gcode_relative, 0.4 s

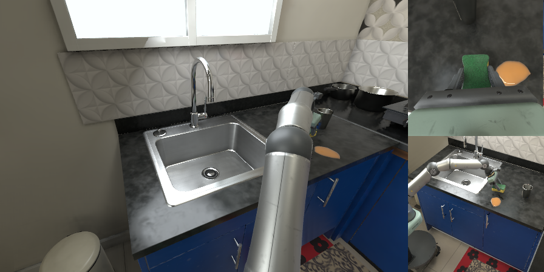R 501 -618 902, 14 -57 -81, -97 -23 0, 54. Base. Camera 15 113 1315, 78 -35 -51, -41 -91 0

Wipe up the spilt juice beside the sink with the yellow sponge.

G91 G1 X-40.9 Y-14.8 Z-3.7 A0.0 B0.0 C0.0 S51.9
